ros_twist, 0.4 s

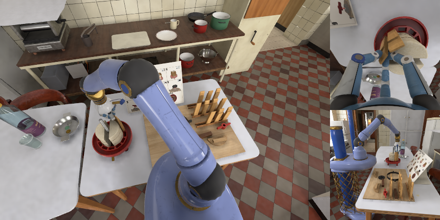R 485 326 189, 5 -3 -100, -83 55 -6, 4, tips 0 -15 146, 6 5 145, -6 5 145. Base. Head -13 54. Camera 10 134 832, 57 -13 -81, -22 -97 0

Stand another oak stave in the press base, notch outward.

twist: {linear: {x: 0.000, y: -0.001, z: 0.005}, angular: {x: 0.00, y: 0.00, z: 0.00}}
gripper: {position: 0.011}
thumb: {thumb_x: 0.000, thumb_y: -0.046, thumb_z: 0.021}
index: {index_x: 0.045, index_y: 0.029, index_z: 0.026}
middle: {middle_x: -0.043, middle_y: 0.029, middle_z: 0.024}
cmd_vel: {linear: {x: 0.000, y: 0.000}, angular: {z: 0.000}}
head: {pan: 0.00, tilt: 0.00}
